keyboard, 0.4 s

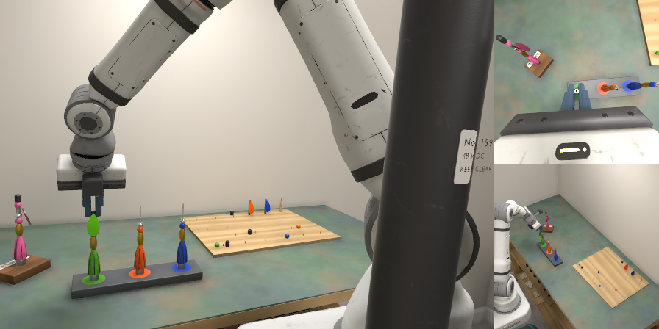R -293 208 662, -20 87 45, 92 0 40, 7. Base. Camera 376, 1 15 99, 100 -6 0

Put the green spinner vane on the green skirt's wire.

> f14 x7
